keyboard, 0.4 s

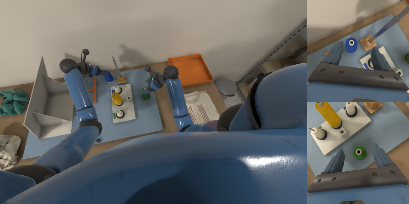R -41 631 404, -58 80 16, 26 0 97, 75. L -336 610 520, 28 77 57, 90 0 -44, 75. Base. Camera 792, 1 90 43, 100 -1 0

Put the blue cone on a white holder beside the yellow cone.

R> s1 L> a4 f20 w30 q1
